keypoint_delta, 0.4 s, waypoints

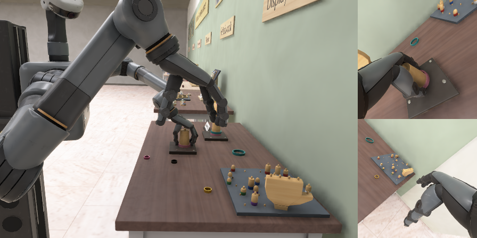R 25 122 519, 0 100 0, 97 0 25, 96, tips 17 -13 122, 29 106 123, 6 107 125, -18 107 121. L 38 381 1142, 2 100 0, -100 2 -3, 51, tips 17 -11 123, 26 -79 124, 6 -79 125, -15 -73 121. Base. Camera 1156, 1 23 97, 100 -3 0

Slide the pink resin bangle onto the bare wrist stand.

R500500500 L499504500497500499506499500t500502500i500498500m500499500r500498500 B500500500
